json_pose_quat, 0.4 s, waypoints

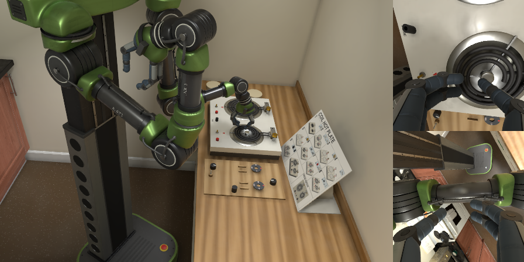R 303 -214 1597, -47 -1 -88, 88 0 -47, 40, tips 0 -29 145, 12 28 146, -12 28 146. L 321 540 981, -17 -6 -98, 92 35 -18, 25, tips 0 41 143, 12 -1 132, -12 -1 132. Base. Camera 830 -824 2049, -38 69 -62, 85 52 6
{"right": {"position": [0.303, -0.214, 1.597], "rotation": [0.167, -0.686, -0.687, 0.174], "gripper": 0.040, "thumb": [0.000, -0.029, 0.145], "index": [0.012, 0.028, 0.146], "middle": [-0.012, 0.028, 0.146]}, "left": {"position": [0.321, 0.540, 0.981], "rotation": [0.053, -0.564, -0.821, 0.070], "gripper": 0.025, "thumb": [0.000, 0.041, 0.143], "index": [0.012, -0.001, 0.132], "middle": [-0.012, -0.001, 0.132]}, "base": [0.000, 0.000, 0.000]}

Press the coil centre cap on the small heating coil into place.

{"right": {"gripper": 0.039, "thumb": [0.000, -0.030, 0.146], "index": [0.012, 0.029, 0.147], "middle": [-0.012, 0.029, 0.147]}, "left": {"position": [0.322, 0.539, 0.979], "rotation": [0.051, -0.566, -0.820, 0.071], "thumb": [0.000, 0.046, 0.144], "index": [0.012, 0.004, 0.130], "middle": [-0.012, 0.004, 0.130]}, "base": [0.000, 0.001, 0.000]}
